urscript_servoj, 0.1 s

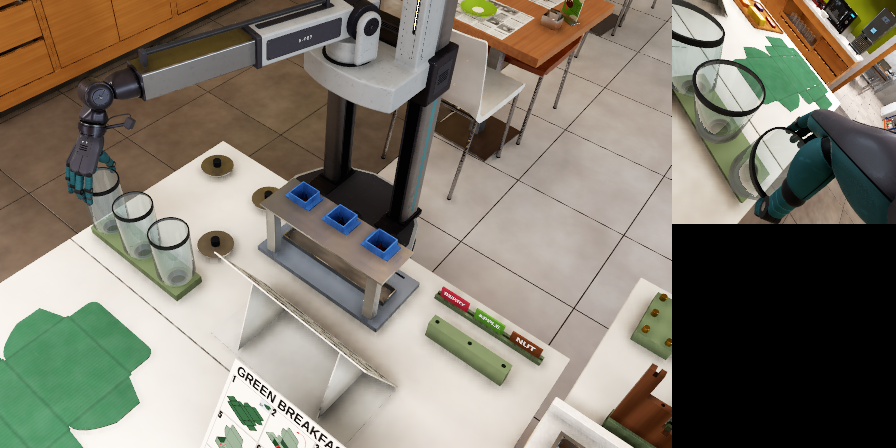R joints 12 91 300 18 -67 -37, 887 -121 962, -11 -4 -99, 93 35 -12, 93, tips 15 -8 122, 21 105 118, 4 98 123, -12 96 120, -28 100 99. Torso joints 654. Base. Camera 1425 1010 2067, -55 -40 -73, -64 77 6
servoj([0.2159, 1.5956, 0.300, 0.3074, -1.1645, -0.6371])
rq_move(0)
set_thumb([0.015, -0.008, 0.122])
set_index([0.021, 0.105, 0.118])
set_middle([0.004, 0.098, 0.123])
set_ring([-0.012, 0.096, 0.120])
set_little([-0.028, 0.100, 0.099])
set_torso([0.654])
set_base([0.000, 0.000, 0.0000])

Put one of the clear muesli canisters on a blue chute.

rq_move(45)
set_thumb([0.015, 0.010, 0.124])
set_index([0.021, 0.098, 0.120])
set_middle([0.004, 0.093, 0.123])
set_ring([-0.013, 0.097, 0.120])
set_little([-0.028, 0.096, 0.102])
